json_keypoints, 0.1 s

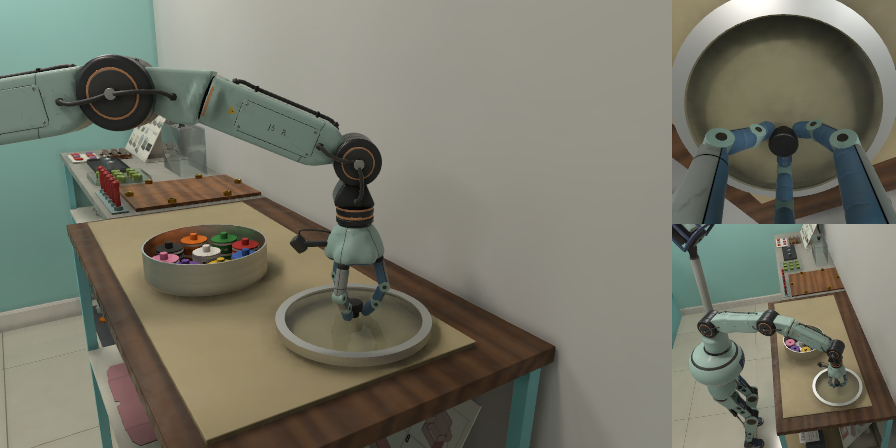R 620 -322 47, 1 0 -100, 87 50 1, 24, tips 0 -21 145, 17 10 145, -16 10 146. Base. Camera 168 -977 444, 51 81 -30, 85 -53 1
{"arm": {"points": [618.9, -321.4, 166.6, 601.1, -332.7, 46.5, 638.9, -310.9, 46.8], "thumb": [0.0, -20.5, 145.5], "index": [17.0, 9.9, 145.5], "middle": [-16.4, 10.1, 145.7]}, "base": [0.0, 0.0, 0.000]}

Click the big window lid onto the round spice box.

{"arm": {"points": [612.7, -304.2, 198.3, 602.1, -311.3, 78.2, 625.9, -297.5, 78.5], "thumb": [0.0, -1.2, 135.8], "index": [-7.3, -4.1, 129.9], "middle": [7.9, -4.6, 130.1]}, "base": [0.0, 0.1, 0.000]}
